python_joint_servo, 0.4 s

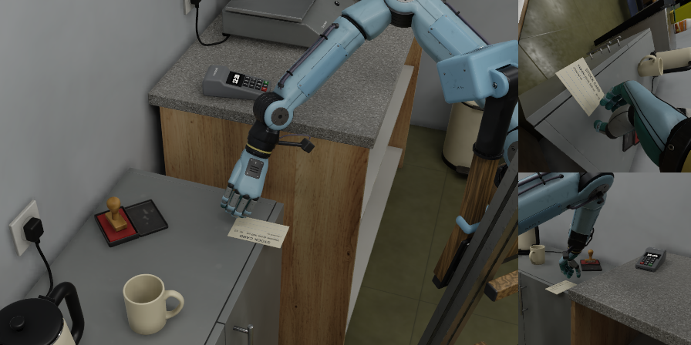R joints -12 60 56 103 -44 26 -73, 565 459 51, 37 18 -91, -81 54 -22, 32, tips 15 24 124, 21 71 125, 4 70 125, -12 70 122, -27 73 110. Torso joints 620. Camera -557 972 1103, 71 -35 -61, -44 -90 1
arm.servo_j([-0.211, 1.045, 0.981, 1.795, -0.763, 0.449, -1.280])
arm.gripper.move(0.032)
arm.move_thumb(0.015, 0.024, 0.124)
arm.move_index(0.021, 0.071, 0.125)
arm.move_middle(0.004, 0.070, 0.125)
arm.move_ring(-0.012, 0.070, 0.122)
arm.move_little(-0.027, 0.073, 0.110)
torso.move(0.620)

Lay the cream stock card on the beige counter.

arm.servo_j([-0.328, 0.927, 0.962, 1.918, -0.900, 0.675, -1.445])
arm.gripper.move(0.030)
arm.move_thumb(0.015, 0.025, 0.124)
arm.move_index(0.021, 0.069, 0.125)
arm.move_little(-0.027, 0.072, 0.110)
